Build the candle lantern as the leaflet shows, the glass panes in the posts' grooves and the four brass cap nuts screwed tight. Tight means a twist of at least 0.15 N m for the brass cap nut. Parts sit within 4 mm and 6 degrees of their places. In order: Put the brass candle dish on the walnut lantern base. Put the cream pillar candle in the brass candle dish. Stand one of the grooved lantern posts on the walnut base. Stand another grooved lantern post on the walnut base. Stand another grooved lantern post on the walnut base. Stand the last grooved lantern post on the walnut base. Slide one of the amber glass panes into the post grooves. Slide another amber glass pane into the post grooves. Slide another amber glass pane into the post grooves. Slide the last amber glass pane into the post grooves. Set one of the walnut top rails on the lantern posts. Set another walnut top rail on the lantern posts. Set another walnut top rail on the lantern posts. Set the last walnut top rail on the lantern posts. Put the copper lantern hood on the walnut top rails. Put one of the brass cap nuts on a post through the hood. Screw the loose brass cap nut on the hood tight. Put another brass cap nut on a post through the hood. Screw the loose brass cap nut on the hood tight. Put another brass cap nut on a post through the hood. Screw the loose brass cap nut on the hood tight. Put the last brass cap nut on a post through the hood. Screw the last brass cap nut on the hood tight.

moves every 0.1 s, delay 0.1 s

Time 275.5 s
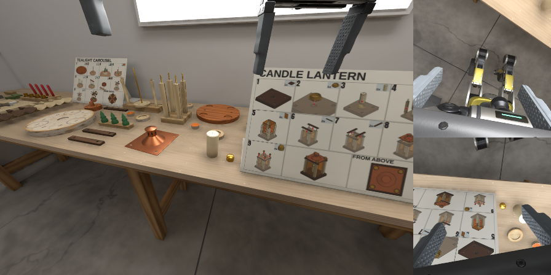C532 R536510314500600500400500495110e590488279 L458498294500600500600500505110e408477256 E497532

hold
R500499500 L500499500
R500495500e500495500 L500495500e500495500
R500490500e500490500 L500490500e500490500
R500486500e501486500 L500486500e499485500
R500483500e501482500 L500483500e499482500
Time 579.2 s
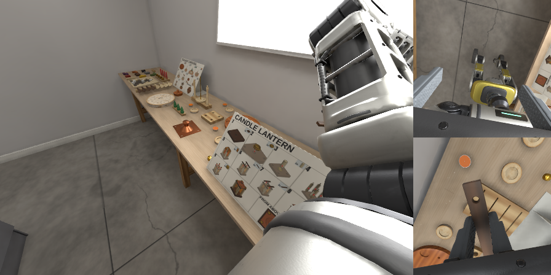C540 R628575353500600500483500401021e562505330 L430494263500600500582500557110e410473203 E465540

B434500500
B437500500
B440500500
B443500500
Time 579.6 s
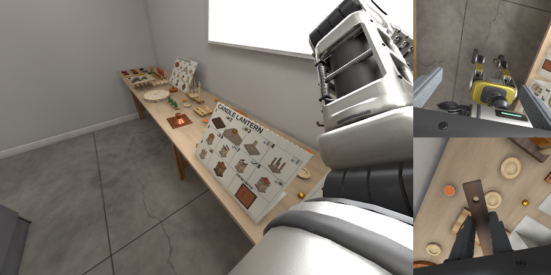C540 R628575353500600500483500401021e562505330 L430494263500600500582500557110e410473203 E465540

B445500500
B448500501
B451500501
B455500500
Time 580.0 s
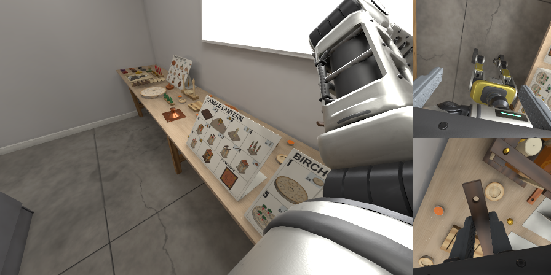C540 R628575353500600500483500401021e562505330 L430494263500600500582500557110e409473203 E465540

B458500500
B462500500
B466500500
B470500500
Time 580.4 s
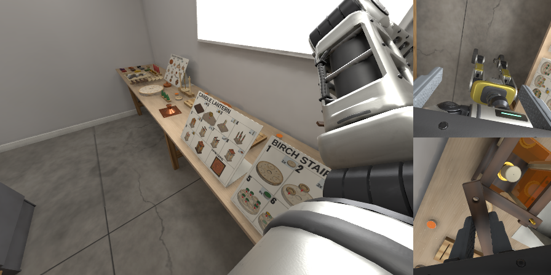C540 R628575353500600500483500401021e562505330 L430494263500600500582500557110e409473203 E465540

B473500500
B477500500
B482500500
B486500500
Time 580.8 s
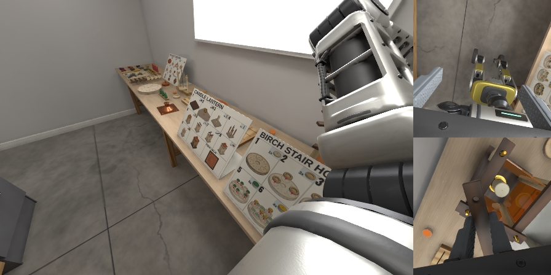C540 R628575353500600500483500401021e562505330 L430494263500600500582500557110e409473203 E465540

B490500500
B495500500
hold
hold
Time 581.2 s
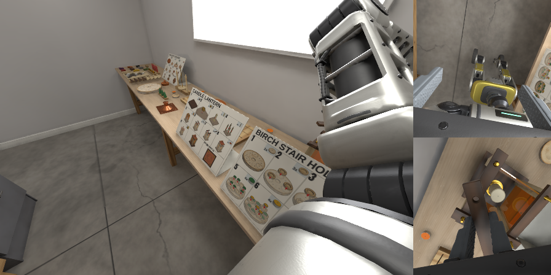C540 R628575353500600500483500401021e562505330 L430494263500600500582500557110e409473203 E465540

hold
hold
R502499493500486500500
R502500486500471500500
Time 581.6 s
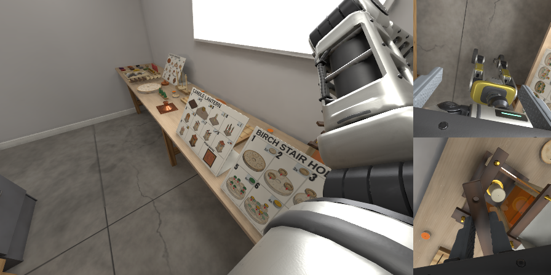C540 R629575352500600500491500400021e562504330 L430494263500600500582500557110e410473203 E465540

R502501483500465500500
R503502484500466500500
R503505487500469500500
R502508491500474500500
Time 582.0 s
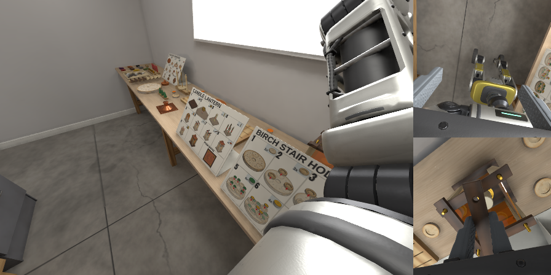C540 R630576346500600500540500408021e564499327 L430494263500600500582500557110e410473203 E465540

R500508496500481500500
R500506499500487500500
R500503500500493500500
hold
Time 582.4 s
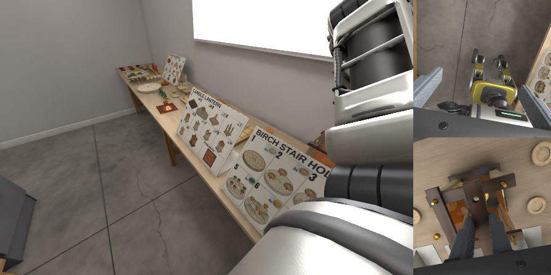C540 R630578344500600500558500419021e565499326 L430494263500600500582500557110e410473203 E465540

hold
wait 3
R499499501
hold
hold
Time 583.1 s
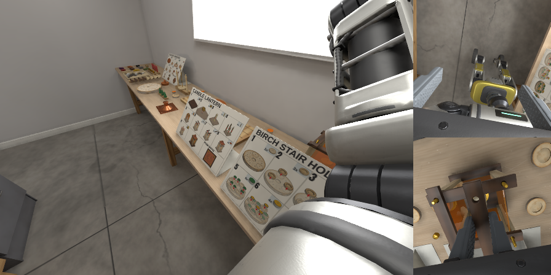C540 R630578345500600500558500419021e565498326 L430494263500600500582500557110e410473203 E465540

hold
R506503493
R511506485
R514507481
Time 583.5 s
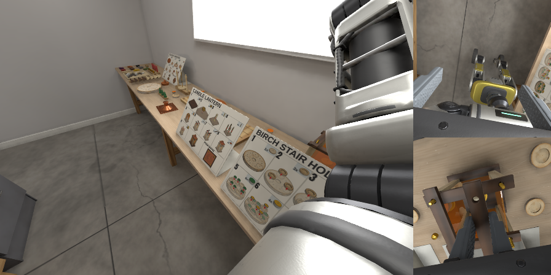C540 R632579342500600500558500419021e567499325 L430494263500600500582500557110e410473203 E465540

R514506481
R510507487
R505507492
R502504497
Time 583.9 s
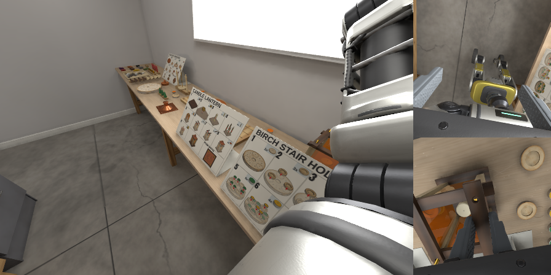C540 R636582336500600500558500419021e571500324 L430494263500600500582500557110e410473203 E465540

hold
hold
R500500500500499500500
hold
hold
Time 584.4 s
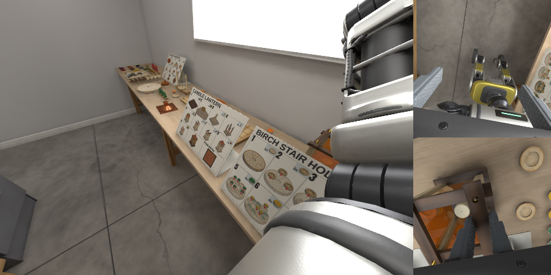C540 R636583336500600500559500419021e571500324 L430494263500600500582500557110e410473203 E465540

R500502500
R500504500
R500505500
R500505500
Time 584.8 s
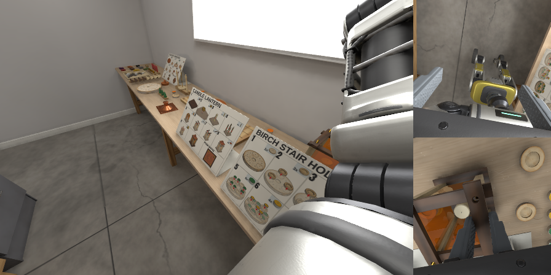C540 R636584336500600500559500419021e571500324 L430494263500600500582500557110e410473203 E465540

R500505500
R500506500
R500506500
R500505500
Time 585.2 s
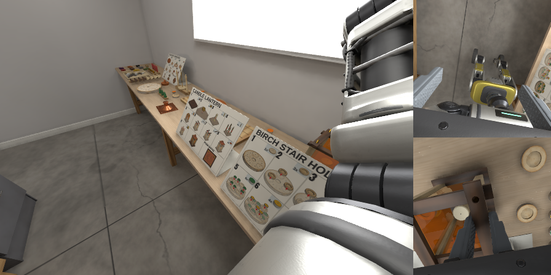C540 R637586336500600500559500419021e572501325 L430494263500600500582500557110e410473203 E465540

R500504500
R500505500
R500505500
R500505500
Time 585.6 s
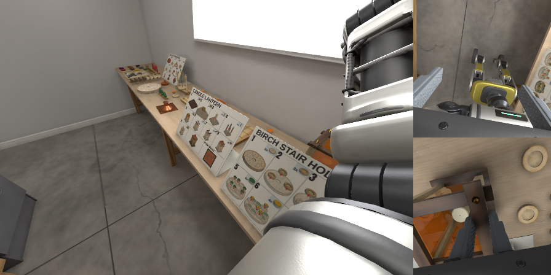C540 R637588336500600500559500419021e573502325 L430494263500600500582500557110e410473203 E465540

R500505500
R500505500
R500503500
hold
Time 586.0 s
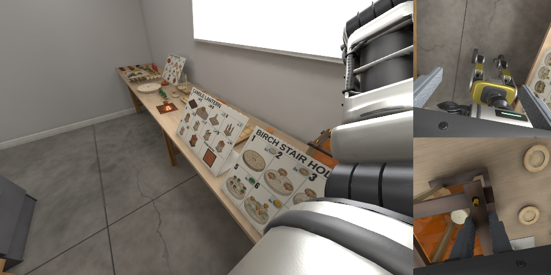C540 R637590336500600500559500419021e573503325 L430494263500600500582500557110e410473203 E465540

hold
R500501500500500500540
R500501500500500500540
R500501500500500500539
hold
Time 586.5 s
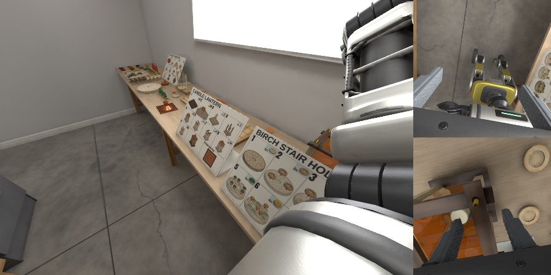C540 R637590336500600500559500419065e573503325 L430494263500600500582500557110e410473203 E465540

R500497500
R500486500
R500473500
R500464500
